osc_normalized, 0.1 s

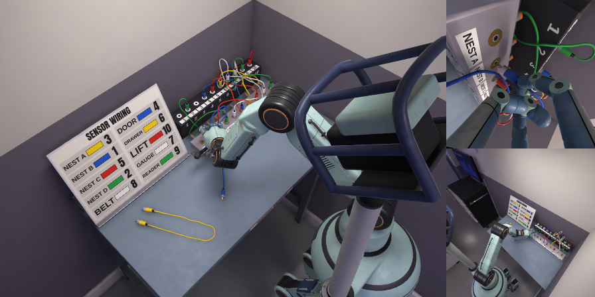R 611 16 81, 76 -47 -45, 38 -23 89, 12, tips 0 27 100, 6 1 141, -8 1 141. Base. Camera -89 673 1240, 41 -43 -80, -72 -70 0

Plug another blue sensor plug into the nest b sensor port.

[0.000, 0.000, 0.000, -0.008, -0.018, 0.001, 0.84, 0.000, 0.000, 0.000, 0.000, 0.000, 0.000, 0.000, 0.000, 0.000, 0.000, 0.000, 0.000]
